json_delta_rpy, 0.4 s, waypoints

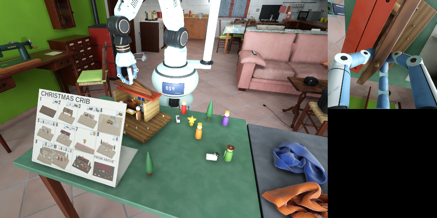R 348 -194 227, -5 6 -100, 89 -45 -7, 14, tips 0 -24 147, 9 7 143, -6 7 143. Base. Camera 1088 76 559, -84 -11 -54, -14 99 0

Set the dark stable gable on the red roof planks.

{"arm": {"position": {"x": -4.1, "y": -17.1, "z": -27.8}, "rotation": {"roll": -0.5, "pitch": 0.2, "yaw": 0.3}, "grip": 0.00, "thumb": {"thumb_x": 0.0, "thumb_y": 12.4, "thumb_z": -5.5}, "index": {"index_x": 0.0, "index_y": -6.0, "index_z": -2.0}, "middle": {"middle_x": 1.0, "middle_y": -10.0, "middle_z": -3.0}}, "base": {"forward": 0.3, "left": 0.1, "turn_left": 0.0}}
